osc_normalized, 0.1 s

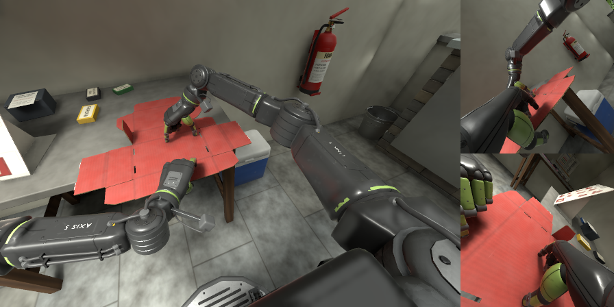R 610 -48 16, 8 0 -100, 6 100 0, 57, tips 13 -2 124, 15 96 126, 6 44 74, -10 40 66, -21 39 59. L 434 -46 3, 54 -25 -81, -69 42 -59, 30, tips 15 -16 124, 15 -78 125, 6 -43 75, -10 -40 66, -21 -39 59. Base. Camera 94 -30 425, 65 -26 -72, -38 -93 0

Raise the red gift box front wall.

[0.002, 0.000, -0.001, 0.000, 0.000, 0.000, 0.60, 0.000, 0.032, -0.003, 0.000, -0.033, 0.000, 0.000, 0.000, 0.000, 0.000, 0.000, 0.000, 0.000, 0.000, 0.000, 0.020, 0.001, 0.083, 0.017, -0.002, 0.000, 0.38, 0.000, 0.000, 0.000, 0.000, 0.000, 0.000, 0.000, 0.000, 0.000, 0.000, 0.000, 0.000, 0.000, 0.000, 0.000, 0.000, 0.000, 0.000]
